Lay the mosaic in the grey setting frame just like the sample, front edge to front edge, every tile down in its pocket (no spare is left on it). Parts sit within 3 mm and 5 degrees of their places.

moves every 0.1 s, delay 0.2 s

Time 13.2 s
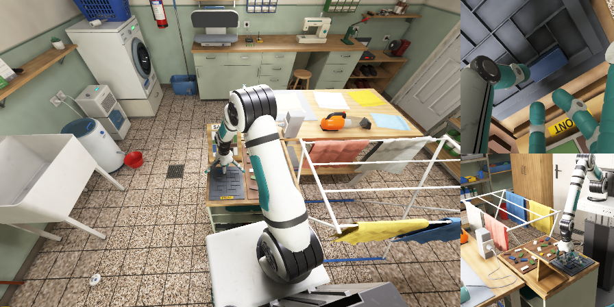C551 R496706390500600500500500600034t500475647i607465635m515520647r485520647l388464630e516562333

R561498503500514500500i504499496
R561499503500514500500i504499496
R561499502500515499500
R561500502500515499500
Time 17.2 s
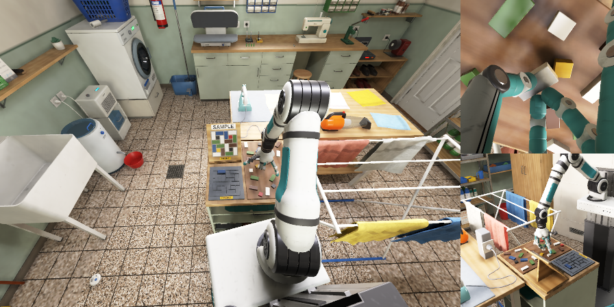C551 R546705392500600500536500593011t500485646i599468641m507511646r493511645l404469641e545559335

R438500495500479500500
R447502495500483501500
R457504496500488501500i502500498l502501501
R473506498500494501500
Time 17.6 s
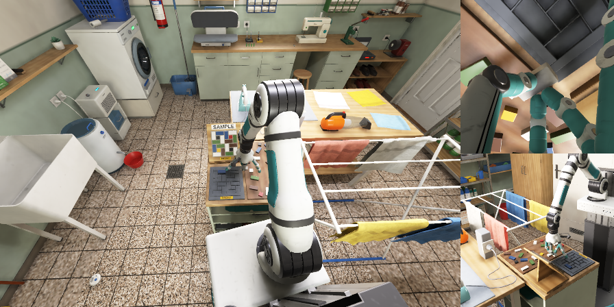C551 R519705391501600500505500600011t500486646i597468642m507511646r493511645l409470644e530558334

R487508499500497501500
R497506499
hold
hold
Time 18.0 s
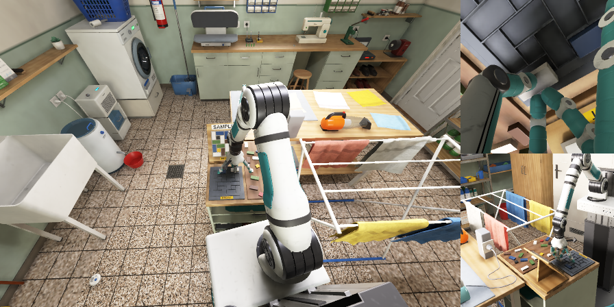C551 R509708390500600500496500600011t500486646i595469643m507511646r493511645l410471645e523560335

R501499499
hold
hold
R502499499
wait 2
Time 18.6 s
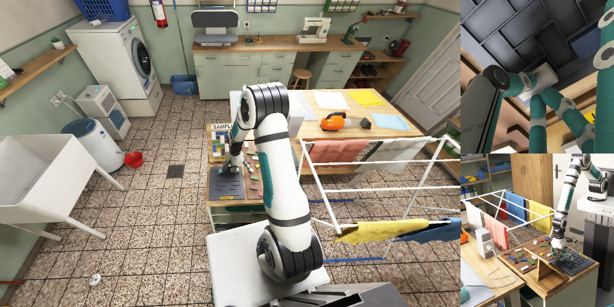C551 R508708390500600500496500600011t500486646i595469643m507511646r493511645l410471645e523561335

hold
R501502500
R501506500
R501508499
R501508499
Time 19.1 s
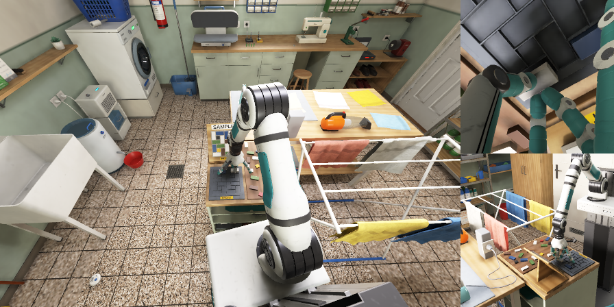C551 R509709390500600500496500600011t500486646i595469643m507511646r493511645l410471645e523561335

hold
R501501499
hold
hold
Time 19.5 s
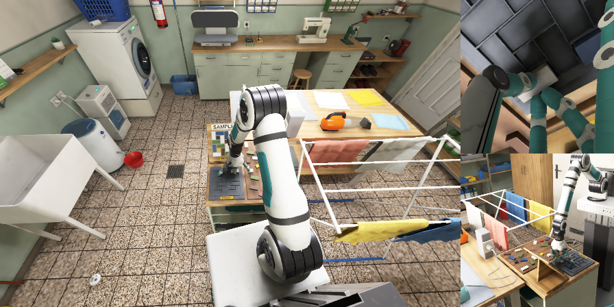C551 R509712390500600500496500600011t500486645i595469643m506511646r494511645l410471645e523563337

R500500499
hold
R500500499
R500501499
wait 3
